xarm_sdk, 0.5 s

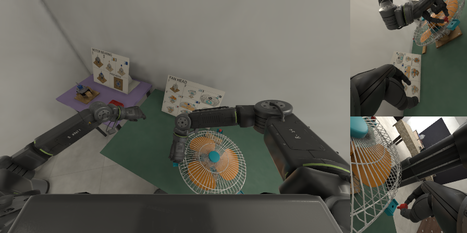R 287 2 215, -7 31 -95, -100 -6 5, 4, tips 14 27 104, 14 49 105, 5 38 52, -8 36 47, -18 35 43. L 477 190 272, 34 -2 -94, -24 96 -11, 18, tips 12 -18 104, 13 -60 105, 5 -37 62, -8 -34 55, -18 -33 50. Base. Head 0 54. Camera 127 2 788, 58 0 -81, 0 -100 0
right.set_servo_cartesian([286.9, 1.9, 215.5, 176.9, 18.3, -87.8])
right.set_gripper_position(39)
right.move_thumb(13.6, 27.2, 104.3)
right.move_index(14.0, 49.2, 105.4)
right.move_middle(5.2, 38.0, 52.5)
right.move_ring(-8.5, 36.1, 47.2)
right.move_little(-18.3, 35.1, 42.6)
left.set_servo_cartesian([476.6, 189.6, 271.6, -173.4, 19.0, -163.7])
left.set_gripper_position(190)
left.move_thumb(12.4, -17.9, 104.2)
left.move_index(13.1, -60.5, 105.2)
left.move_middle(5.1, -36.6, 62.2)
left.move_ring(-8.4, -34.1, 55.2)
left.move_little(-18.0, -32.8, 50.2)
base.move(0.0, 0.0, 0.0)
head.move(0.1, 54.4)

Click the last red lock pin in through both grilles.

right.set_servo_cartesian([283.9, 1.7, 203.5, 176.9, 18.4, -87.2])
right.set_gripper_position(3)
right.move_thumb(14.6, 38.2, 100.3)
right.move_index(15.6, 38.3, 101.9)
right.move_middle(5.2, 38.0, 52.4)
right.move_ring(-8.6, 36.3, 47.2)
right.move_little(-18.1, 35.1, 42.5)
left.set_servo_cartesian([476.8, 188.9, 271.7, -173.5, 19.0, -163.7])
left.set_gripper_position(189)
left.move_thumb(12.2, -18.0, 104.2)
left.move_index(13.1, -60.3, 105.1)
left.move_middle(4.9, -36.9, 61.6)
left.move_ring(-8.4, -34.0, 54.9)
left.move_little(-17.9, -32.8, 50.5)
head.move(0.2, 54.4)
